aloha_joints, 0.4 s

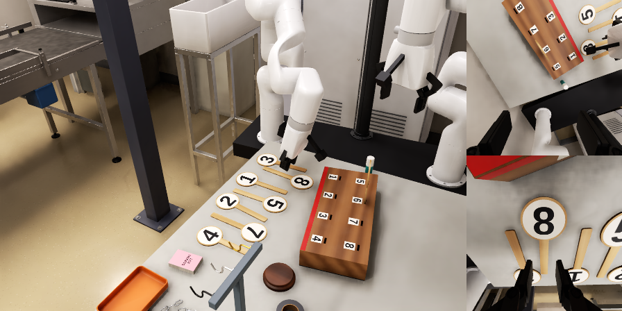R joints 1 -4 36 133 -8 61 -41, 383 -126 891, -4 -24 -97, 99 -14 -1, 34. L joints 31 -21 -4 106 -1 94 2, 383 170 1158, 1 -2 -100, -43 -90 1, 89. Camera 1354 257 1628, -71 -43 -56, -48 87 -6
[0.539, -0.360, -0.066, 1.851, -0.011, 1.636, 0.027, 1.00, 0.011, -0.071, 0.632, 2.316, -0.142, 1.065, -0.712, 0.38]

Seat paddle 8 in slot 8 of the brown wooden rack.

[0.539, -0.360, -0.066, 1.851, -0.010, 1.636, 0.027, 1.00, 0.017, -0.046, 0.646, 2.303, -0.190, 1.082, -0.663, 0.38]
